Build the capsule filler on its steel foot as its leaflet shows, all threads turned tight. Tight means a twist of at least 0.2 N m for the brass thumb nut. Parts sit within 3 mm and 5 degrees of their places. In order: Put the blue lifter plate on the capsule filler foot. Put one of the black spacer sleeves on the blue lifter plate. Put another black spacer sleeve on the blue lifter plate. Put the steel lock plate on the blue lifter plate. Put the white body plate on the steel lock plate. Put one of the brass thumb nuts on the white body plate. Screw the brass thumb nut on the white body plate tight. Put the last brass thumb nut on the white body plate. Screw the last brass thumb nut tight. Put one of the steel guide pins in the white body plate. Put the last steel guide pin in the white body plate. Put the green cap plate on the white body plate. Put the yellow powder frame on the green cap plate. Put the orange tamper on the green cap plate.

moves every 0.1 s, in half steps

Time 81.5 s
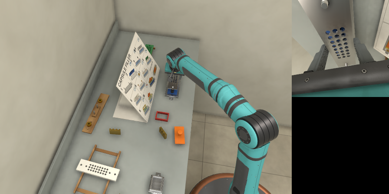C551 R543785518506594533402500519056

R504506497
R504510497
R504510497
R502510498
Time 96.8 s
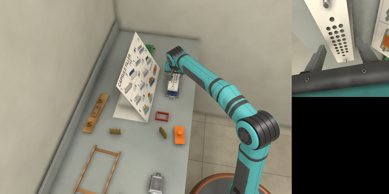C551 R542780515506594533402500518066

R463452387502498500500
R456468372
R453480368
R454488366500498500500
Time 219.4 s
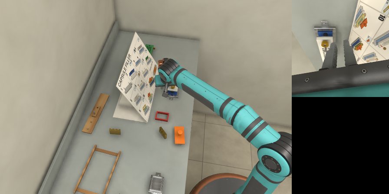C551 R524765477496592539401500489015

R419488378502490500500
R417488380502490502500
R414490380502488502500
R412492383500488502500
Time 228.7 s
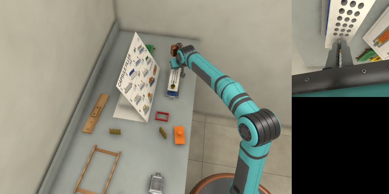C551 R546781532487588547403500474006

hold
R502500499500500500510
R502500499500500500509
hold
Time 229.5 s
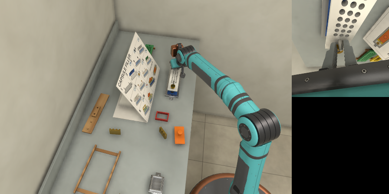C551 R546782532487588547403500474015

R502456499
R502434499
R501426498
R501432498
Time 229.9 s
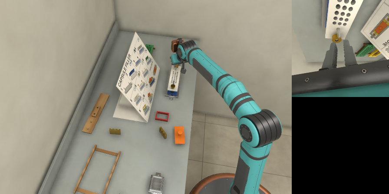C551 R546773532487587547403500474015

R501446498
R502466499
hold
hold
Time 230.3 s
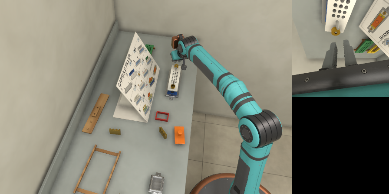C551 R546767532487588547403500474015

hold
hold
B499497500
B497488500
B494476500
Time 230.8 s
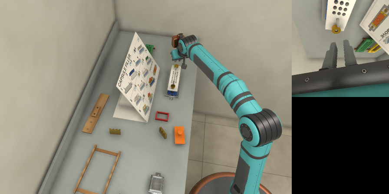C551 R546766534487587547403500474015

B490463500
B487453500
R502496499 B485445500
B484440500
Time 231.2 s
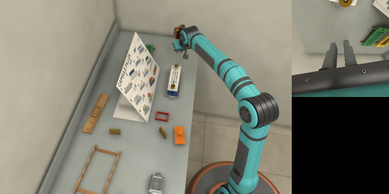C551 R551767556487587547403500474015

B484438500
B484439500
B485442500
B486448500
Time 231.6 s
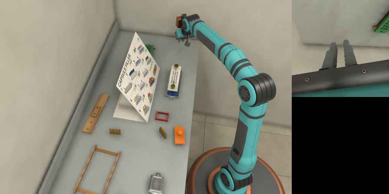C551 R556767582487588547404500474015

B489457500
B492469500
B495481500
hold
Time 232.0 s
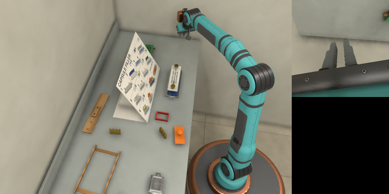C551 R558767594487588547404500474015

hold
hold
hold
hold
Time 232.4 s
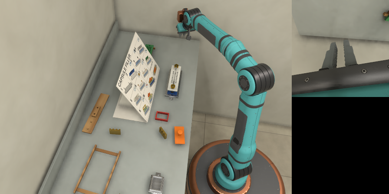C551 R558767594487588547403500474015

hold
hold
R488478497498504499504
R469462494494508498516
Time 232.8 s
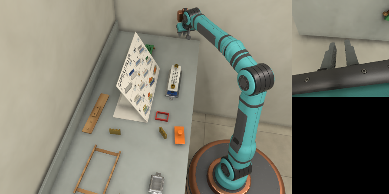C551 R557765594488588546403500475029

R435468489488516497500
R405490484482524498510
R383516482480528497500
R377532481478530498511
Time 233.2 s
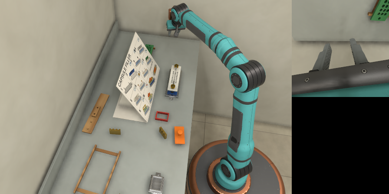C551 R541764592495592539401500488051

R378542480478530497500
R379548480478530500511
R379552479478530501500
R382556478478528502507
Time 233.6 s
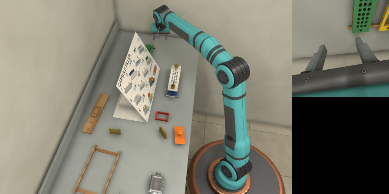C551 R523771589501596529400500503064

R389564481480526503500
R402570483482524503500
R432568487488518501500
R462558491
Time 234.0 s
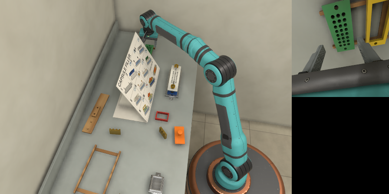C551 R505784586504598518402500518071

R487536496
hold
hold
hold
hold
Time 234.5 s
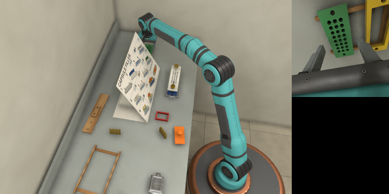C551 R504788586504598517402500519071

R502514498
R502528498500498502500
R502538498
R502534498
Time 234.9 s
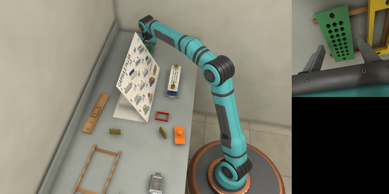C551 R504793586503598517402500518071

R502522498
hold
hold
R502498498500500500475
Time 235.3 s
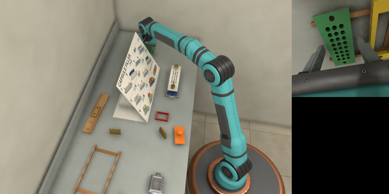C551 R504795586503598517402500518071

hold
hold
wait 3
R504468499
R506436499
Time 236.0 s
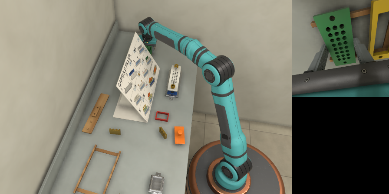C551 R504794586503598517402500518056

R523402502
R543388502
R575396497
R599414484
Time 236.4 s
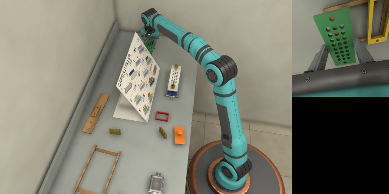C551 R510778586503598517402500518056

R599434450
R587446417
R569460386
R558472372
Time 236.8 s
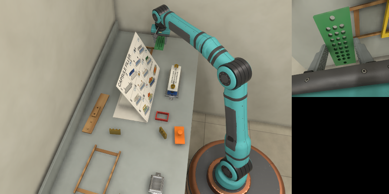C551 R525769575503598518402499518056

R551482365
R548490363
R546494362
R546498362
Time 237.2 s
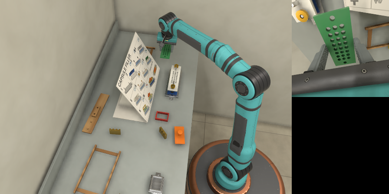C551 R533767553503598518402500518056

R544500362
R544504364
R543514366
R541526377
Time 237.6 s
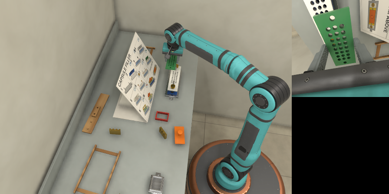C551 R539768533503598518402500518056

R531536405
R521540437
R513530469
R506516487
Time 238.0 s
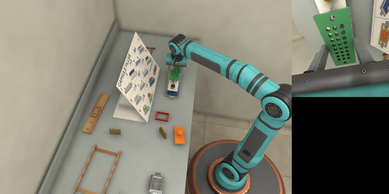C551 R544775518503598517402500518056

hold
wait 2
R502498498
hold
R499502496
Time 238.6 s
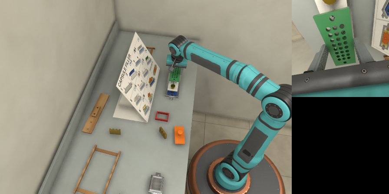C551 R544776518503598517402500518056

R499506496
R500510498
R502512498
R504512499
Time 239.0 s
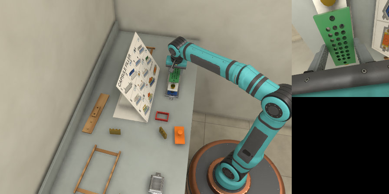C551 R543778517503598517402500518056

R504512497
R502512498
R502512498
R502512498
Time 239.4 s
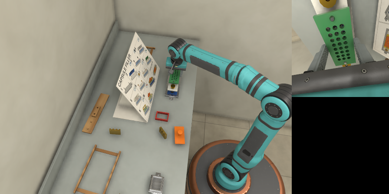C551 R543780517503598517402500518056

R502512500
R502512500
R502512500
R502512498
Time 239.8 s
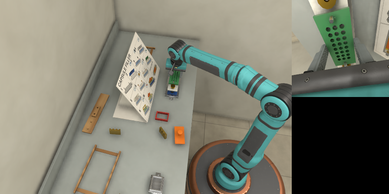C551 R543783518503598517402500518056

R502510498
hold
hold
R502500498500500500510
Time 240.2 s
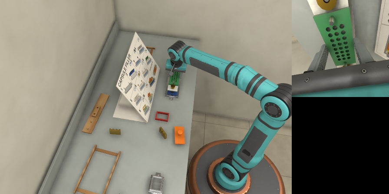C551 R543784517503598517402500518056

hold
hold
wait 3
R501472506
R497450519
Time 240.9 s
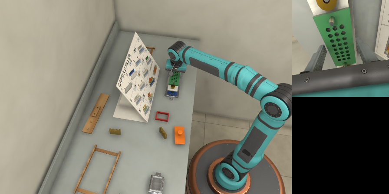C551 R543784517503598517402500518066

R489436551498500500500
R478442581
R471460609496500501500
R467476622496500501500
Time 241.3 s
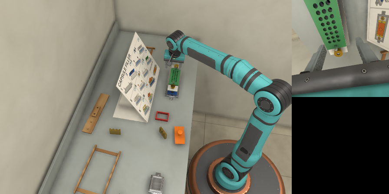C551 R540774529503599516402500518066

R466490628496500501500
R464496628496500501500
R462498629
R462496627498500502500
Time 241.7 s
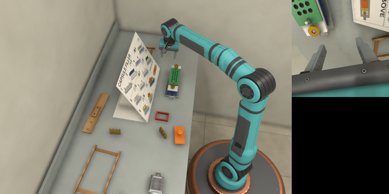C551 R534773550503599513402500518066

R458494626498500502500
R453492624
R447490621498500500500
R436488615
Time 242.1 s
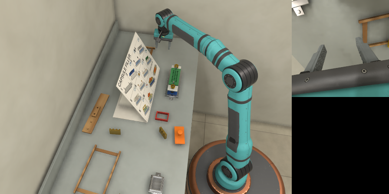C551 R526772571502599512402500518066

R419492600496500501500
R403496581496502501503
R386504557492502501500
R376510535491500504500
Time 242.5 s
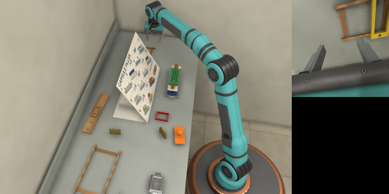C551 R511772587502600509402500519069

R369520519487500505500
R372528510485500505503
R387548505488500502500
R409564503
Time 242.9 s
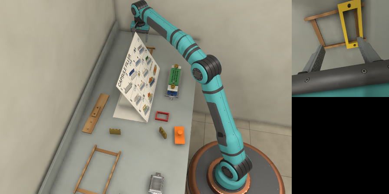C551 R490777590500600501402500518072

R443568499
R473560499
R494538499
R502518498
